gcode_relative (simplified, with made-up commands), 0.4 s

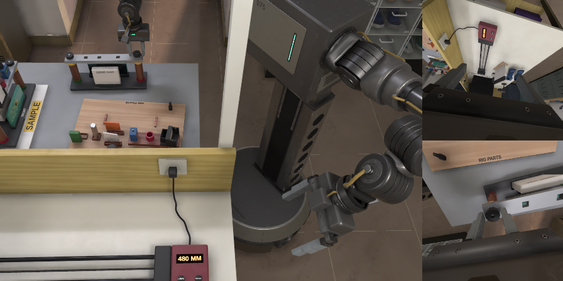R 336 -470 162, 0 0 -100, 82 -57 0, 36. L 498 454 469, 47 -33 -82, 57 82 0, 110. Base. Camera 867 605 1226, -38 -44 -81, -79 61 4

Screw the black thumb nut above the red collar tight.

T1 G91 G1 X0.8 Y0.2 Z-0.4 A-0.1 B-0.3 C27.0 S23.4
